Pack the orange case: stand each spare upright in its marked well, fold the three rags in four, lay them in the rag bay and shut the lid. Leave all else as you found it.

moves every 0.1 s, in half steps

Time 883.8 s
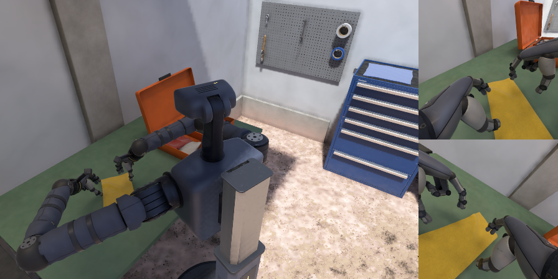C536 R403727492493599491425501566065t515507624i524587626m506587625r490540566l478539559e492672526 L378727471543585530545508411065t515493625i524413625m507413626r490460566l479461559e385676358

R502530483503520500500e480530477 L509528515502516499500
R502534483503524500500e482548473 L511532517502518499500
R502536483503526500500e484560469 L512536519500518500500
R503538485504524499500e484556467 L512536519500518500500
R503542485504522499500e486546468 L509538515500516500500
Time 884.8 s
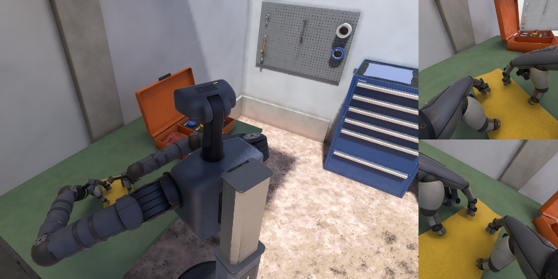C536 R404746486491600498449497586065t515507624i524587626m506587625r490540566l478539559e487694513 L383745477550584519524508403065t515493625i524413625m507413626r490460566l479461559e383690369

R500508500
hold
hold
hold
hold
R502502499 L500504500
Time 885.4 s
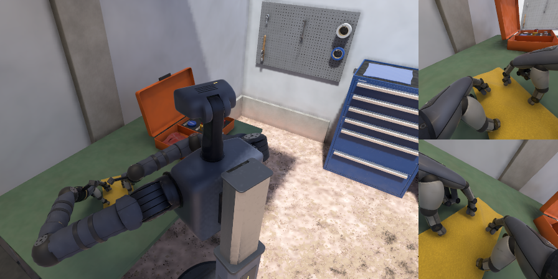C536 R404747486491600498449497586065t515507624i524587626m506587625r490540566l478539559e487694513 L382747477550584519524508403065t515493625i524413625m507413626r490460566l479461559e383691370

R502506499 L500506500
R500508500 L502508499
R500506500 L502506499
L501504502
L501504502
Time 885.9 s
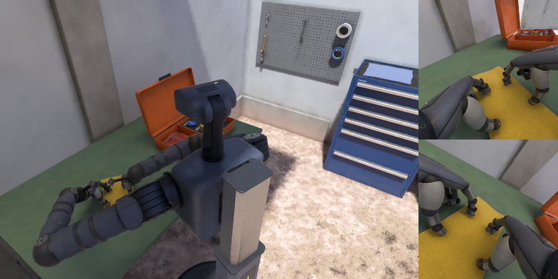C536 R404748485490600498449497586065t515507624i524587626m506587625r490540566l478539559e487695513 L383748477550584519524508403065t516493625i524413625m507413626r490460566l479461559e383692370

L500504500
hold
Rt500505500i500497500m500496500 Lt499497500i500505500m500504500
R501504502502500499500t500506500m500495500 Lt499496500m500505500
Ri500496500m500495500 Lt499496500i500505500m500505500
Rt500505500i500496500m500495500 Lt499496500i500505500m500505500
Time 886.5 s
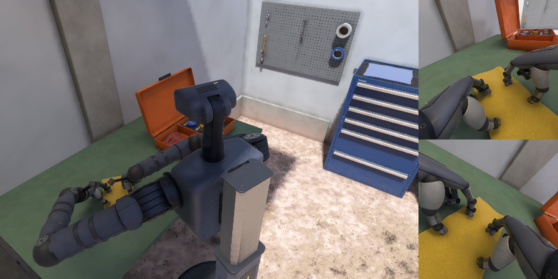C536 R404748485491600498449497586058t515510624i524583626m506582625r490540566l478539559e487695513 L383748477550584519524508403057t517491625i524419625m507418626r490460566l479461559e383692370

Rt500505500i500496500m500495500 Lt498496500i500505500m500505500
Ri500496500m500495500 Lt498496500i500505500m500506500
R498504501t500505500i500495500m500495500 Lt498496500i500505500m500506500
Ri500495500m500495500 Lt499496500i500505500m500506500
Rt500505500i500494500m500495500 Lt499495500i500505500m500506500
